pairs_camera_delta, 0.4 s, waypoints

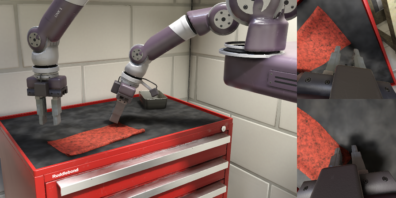R -111 59 1083, -40 89 23, -5 -27 96, 26. L -275 57 914, -1 96 27, -99 -4 12, 30. Camera 378, 1 -96 -27

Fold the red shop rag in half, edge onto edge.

R: position x=+0 y=+8 z=+3 rotation rx=+0.0 ry=+0.0 rz=+0.2 | L: position x=+0 y=-1 z=+0
